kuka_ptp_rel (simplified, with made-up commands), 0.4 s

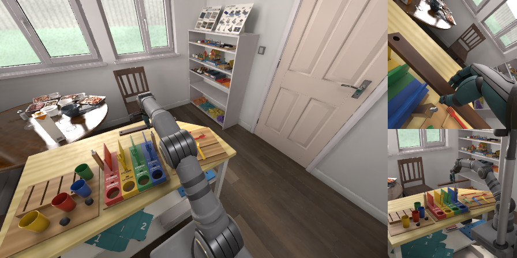R joints -2 39 -7 57 2 50 4, 660 -10 191, -5 1 -100, 99 -12 -5, 23, tips 14 18 106, 18 54 104, 4 54 104. Torso joints 477. Base. Head -33 39. Camera 12 112 660, 65 -43 -63, -55 -83 0

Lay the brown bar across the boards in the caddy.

PTP_REL {A1 -11.20, A2 -1.25, A3 -2.34, A4 1.00, A5 -5.37, A6 0.33, A7 11.18}
GRIP(8.1)
